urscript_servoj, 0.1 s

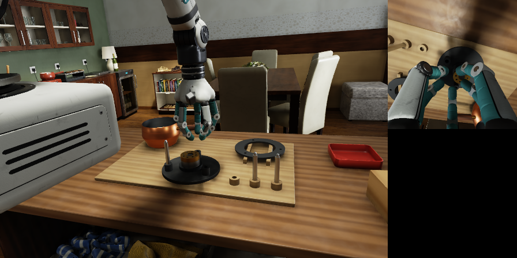R joints -3 36 112 1 32 -59, 550 31 151, 0 1 -100, 47 88 1, 34, tips 0 -25 146, 23 -8 146, 15 20 146, -15 20 146, -23 -7 146. Torso joints 856. Base. Camera -24 -320 393, 80 50 -32, 51 -86 -7
servoj([-0.0578, 0.6307, 1.9477, 0.0135, 0.5611, -1.0355])
rq_move(201)
set_thumb([0.000, -0.025, 0.146])
set_index([0.023, -0.008, 0.146])
set_middle([0.015, 0.020, 0.146])
set_ring([-0.015, 0.020, 0.146])
set_little([-0.023, -0.007, 0.146])
set_torso([0.856])
set_base([0.000, 0.000, 0.0000])

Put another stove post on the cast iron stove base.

servoj([0.0573, 0.6481, 1.9187, 0.0029, 0.5723, -1.1418])
rq_move(200)
set_thumb([0.000, -0.024, 0.146])
set_index([0.023, -0.007, 0.146])
set_middle([0.014, 0.020, 0.146])
set_ring([-0.014, 0.020, 0.146])
